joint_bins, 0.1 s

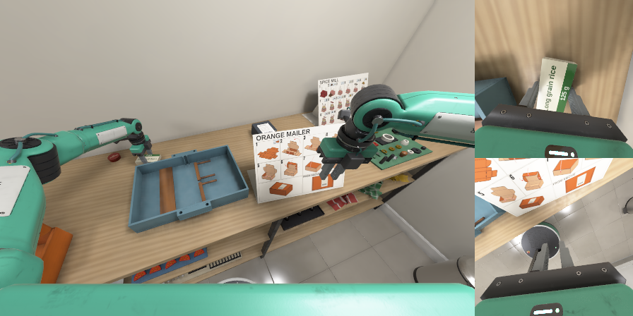R joints 121 62 -111 132 -75 86 -113, 418 -265 1135, 0 0 -100, 0 -100 0, 22. L joints 84 40 -112 48 104 -68 97, 732 481 877, -1 1 -100, 100 2 -1, 57. Torso joints 704. Base. Head 0 46. Camera 137 0 1497, 70 0 -72, 0 -100 0

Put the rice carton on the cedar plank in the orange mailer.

128 128 128 128 128 128 128 51 128 128 128 127 128 128 127 93 128 128 128 128 128 128
